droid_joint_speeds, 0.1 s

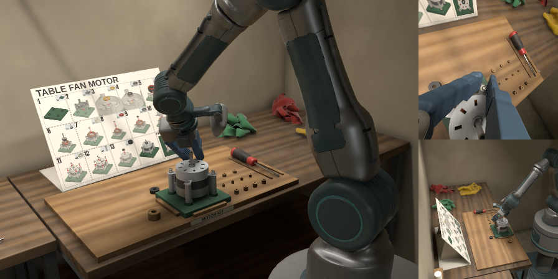R joints -17 15 121 -49 44 -86, 527 14 110, 32 -46 -83, -68 -72 14, 13. Torso joints 52. Base. Camera -441 611 579, 78 -51 -35, -56 -83 -2

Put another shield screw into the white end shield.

[0.00, 0.00, 0.00, 0.00, 0.00, 0.00, 0.75, 0.000, 0.000, 0.000, 0.00]
